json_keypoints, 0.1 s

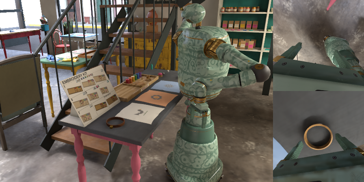R -134 -512 875, 0 -1 -100, -83 -55 0, 110. L 259 402 891, 0 0 -100, 0 -100 0, 110. Base. Camera 932 1450 1520, -27 -90 -35, -96 30 -2
{"right": {"points": [-133.9, -511.6, 995.3, -79.9, -476.3, 875.1, -188.3, -548.0, 875.6]}, "left": {"points": [258.7, 401.6, 1010.8, 258.7, 336.6, 890.8, 258.6, 466.6, 890.8]}, "base": [0.0, 0.0, 0.000]}

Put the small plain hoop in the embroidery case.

{"right": {"points": [-132.6, -510.7, 990.1, -78.6, -475.6, 869.8, -187.1, -547.2, 870.4]}, "base": [0.1, 0.1, 0.000]}
